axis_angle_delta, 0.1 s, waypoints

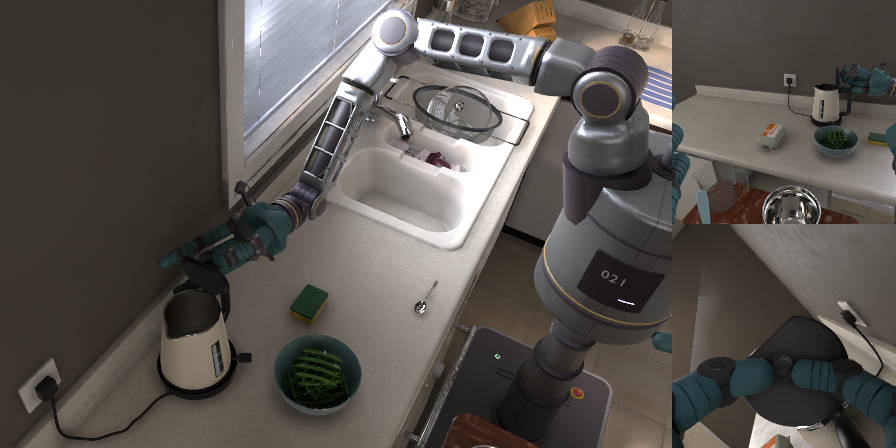R 640 -791 289, 98 -15 15, -1 -73 -68, 15, tips 0 -24 207, 37 124 232, 0 19 210, -37 133 230. L 609 95 478, 36 -93 -7, -93 -36 -5, 202, tips 0 120 232, 37 -117 234, 0 -117 234, -37 -117 234. Camera 1374 -237 1342, -66 -26 -70, -45 89 10

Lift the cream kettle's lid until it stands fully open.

right position: -0.1 0.2 0.0; rotation: 0.48 0.84 -0.25 0.5; gripper: 0.1; thumb: 0.0 0.1 0.0; index: 0.0 0.0 0.0; middle: 0.0 -0.1 0.0; ring: 0.0 0.1 0.0
left position: -0.1 0.0 0.0; rotation: -0.84 -0.54 -0.03 0.1
